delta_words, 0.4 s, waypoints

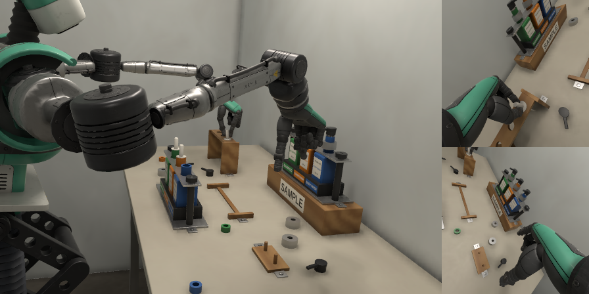R 161 255 848, 0 100 -1, 59 1 81, 71, tips 15 -12 123, 15 105 124, 6 43 75, -10 41 66, -21 39 59. L 49 354 1463, -1 100 0, -97 -1 23, 2, tips 15 -32 125, 16 -54 126, 7 -43 69, -10 -42 60, -22 -40 55. Base. Camera 1293, 2 27 96, 100 -6 0

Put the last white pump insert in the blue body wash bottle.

R right 0 open 1t500500500i500500500m500500500r500500499l500500500 L left 1 up 43 close 2t501494499i501504498m500500500r500500500l500500500 B500500500
